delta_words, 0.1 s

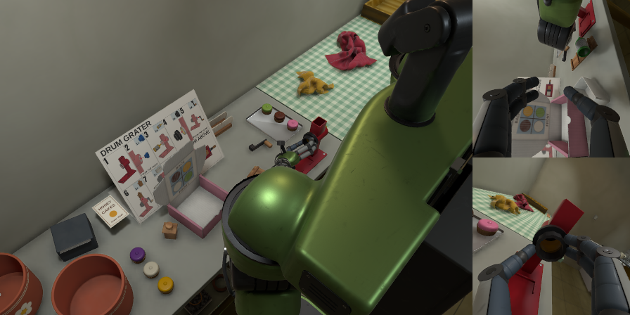R 278 1110 994, 70 -1 72, 55 -63 -54, 44, tips 0 -33 145, 12 28 146, -12 28 147. L 67 1062 666, -1 18 98, 23 96 -18, 38, tips 0 28 146, 12 -27 146, -12 -27 147. Base. Camera 1232, 1 77 64, 100 -1 0

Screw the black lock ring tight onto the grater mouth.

R left 1 near 1 tipnear 16 tipright 16 open 3t500499500i500501500m500501500 L right 0 close 1t500499499i500500500m500500500 B500500500
